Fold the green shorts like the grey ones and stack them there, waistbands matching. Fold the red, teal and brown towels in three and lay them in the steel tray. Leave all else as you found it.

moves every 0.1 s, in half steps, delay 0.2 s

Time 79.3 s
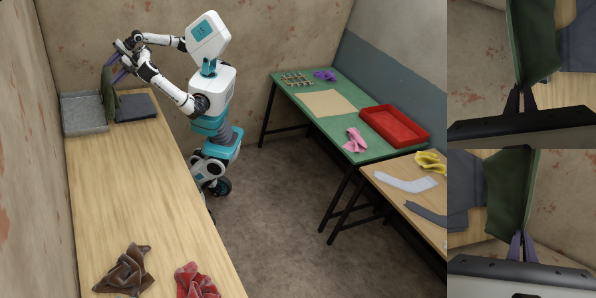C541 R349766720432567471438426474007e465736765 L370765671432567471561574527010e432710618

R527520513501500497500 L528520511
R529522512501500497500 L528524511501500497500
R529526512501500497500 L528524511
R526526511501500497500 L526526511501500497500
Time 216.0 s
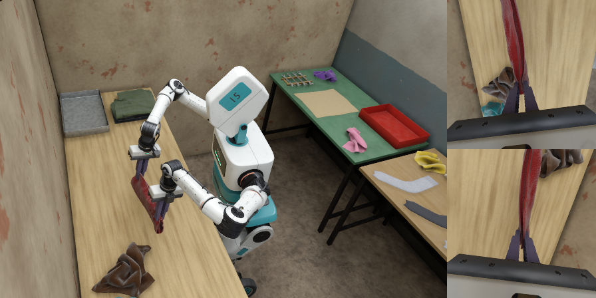C541 R438787513481598489415478452009e467717593 L468788459482598489585521548012e535727415

hold
hold
hold
hold
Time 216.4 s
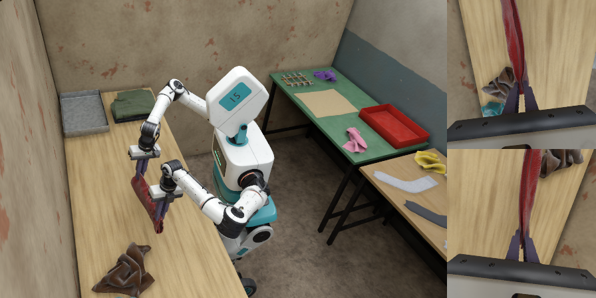C541 R438787513481598489415478452009e467717593 L468788459482598489585521548012e535727415

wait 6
B499500497
B498500492
B496500484
B494500477
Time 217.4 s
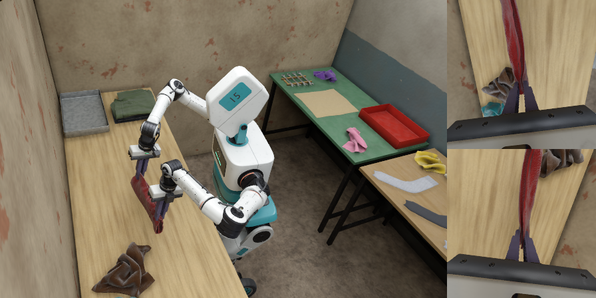C541 R438788514481598489414478453009e467717594 L468788459482598489585521547012e535727415

R500500502 B493500470
L500500500500502500500 B491500463
R500500502 B489501457
R502500502500502500500 L500498502 B488501451
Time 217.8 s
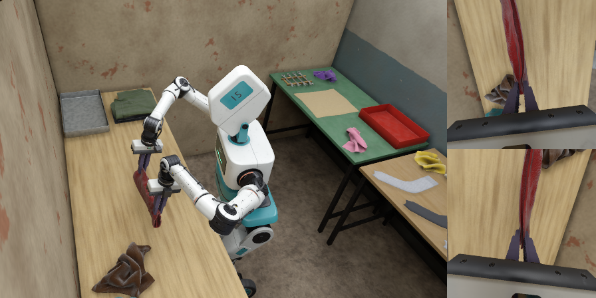C541 R439788524480598491411478459009e473717601 L464788468481598491589521540012e529727418

R502498502 B487501445
B485501440
B484501435
B483501431
